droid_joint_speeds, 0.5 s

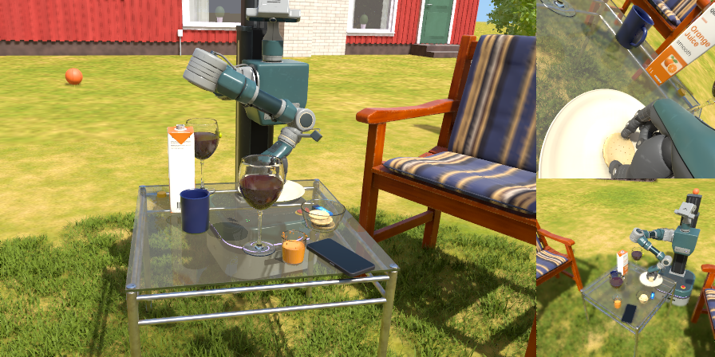R joints 108 32 -122 124 -98 99 -12, 417 -149 477, 1 0 -100, 19 -98 1, 20, tips 16 23 124, 17 72 126, 6 44 71, -10 40 63, -21 39 56. Torso joints 235. Camera 1650 -708 973, -86 38 -33, 39 92 3

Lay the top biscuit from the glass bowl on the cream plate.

[0.08, 0.03, 0.04, 0.07, 0.05, 0.05, 0.02, 0.82, -0.004, -0.037, 0.010, -0.006, 0.040, 0.008, 0.000, 0.000, -0.008, 0.000, 0.002, -0.007, 0.000, 0.000, -0.005, 0.000]
